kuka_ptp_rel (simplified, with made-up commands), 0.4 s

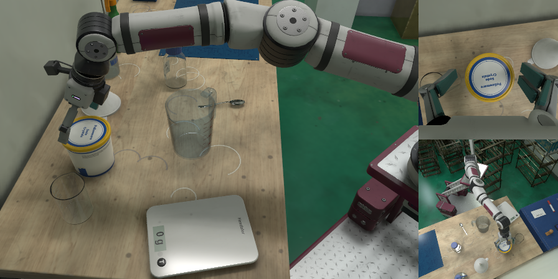R joints -118 -76 -118 34 -67 65 -158, 763 -614 1042, 25 -31 -92, -79 -61 -1, 117. Torso joints 487. Camera 949 74 1631, -46 -54 -71, -76 64 0

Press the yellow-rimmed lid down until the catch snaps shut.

PTP_REL {A1 0.00, A2 0.04, A3 0.04, A4 0.01, A5 0.04, A6 0.15, A7 -0.01}
GRIP(42.8)
